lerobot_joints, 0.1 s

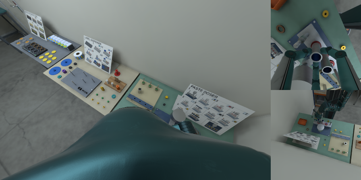R joints 83 -2 129 -13 -88 -163, 93 -322 153, 0 -1 -100, 24 97 -1, 28, tips 0 -22 152, 20 12 152, -19 11 152. Torso joints 772. Base. Camera 95 -9 842, 49 -6 -87, -12 -99 0
{"j1.pos": 83.1, "j2.pos": -2.2, "j3.pos": 128.5, "j4.pos": -13.4, "j5.pos": -88.0, "j6.pos": -163.2, "grip.pos": 19, "thumb_x.pos": 0.0, "thumb_y.pos": -21.9, "thumb_z.pos": 152.2, "index_x.pos": 20.2, "index_y.pos": 11.7, "index_z.pos": 152.3, "middle_x.pos": -19.2, "middle_y.pos": 11.1, "middle_z.pos": 151.8, "t1.pos": 772.4, "forward.pos": 0.0, "left.pos": 0.0, "turn_left.pos": 0.0}

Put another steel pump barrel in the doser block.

{"j1.pos": 82.9, "j2.pos": -2.1, "j3.pos": 128.4, "j4.pos": -14.0, "j5.pos": -88.2, "j6.pos": -162.4, "grip.pos": 10, "thumb_x.pos": 0.0, "thumb_y.pos": -16.4, "thumb_z.pos": 150.2, "index_x.pos": 13.2, "index_y.pos": 7.7, "index_z.pos": 149.3, "middle_x.pos": -12.7, "middle_y.pos": 8.1, "middle_z.pos": 148.8, "t1.pos": 772.4, "forward.pos": 0.0, "left.pos": 0.0, "turn_left.pos": 0.0}
